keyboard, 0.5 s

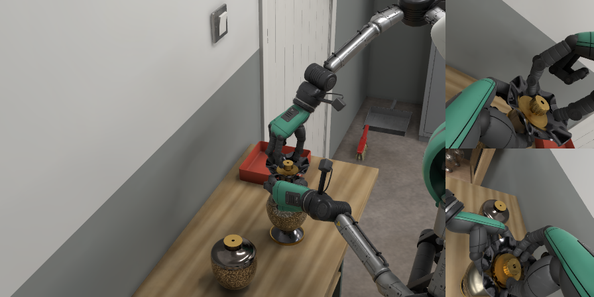R 124 848 1298, 0 100 -1, -88 0 -47, 35, tips 15 22 124, 24 72 125, 6 72 125, -10 40 66, -22 39 60. L 121 906 1291, 8 31 95, 100 1 -8, 39, tips 16 -19 124, 24 -71 125, 7 -74 125, -10 -43 56, -22 -42 51. Base. Camera 1094, -3 53 85, 100 5 0

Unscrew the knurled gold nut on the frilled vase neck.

R> e44 l1 x1 L> x15
